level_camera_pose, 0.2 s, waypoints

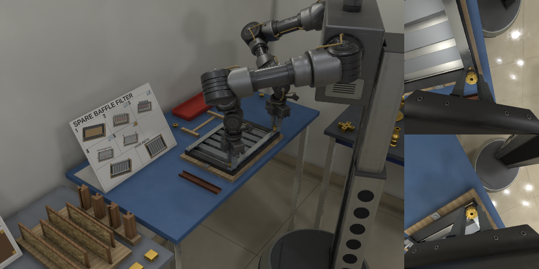R 318 1034 1660, 0 100 0, 55 0 -83, 25. L 107 1034 1391, 0 100 0, 40 0 -92, 25. Base. Camera 1949, -1 54 84, 100 1 0
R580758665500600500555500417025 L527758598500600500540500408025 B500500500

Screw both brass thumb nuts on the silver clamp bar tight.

R580759665500600500543500410040 L527758597500600500527500404040
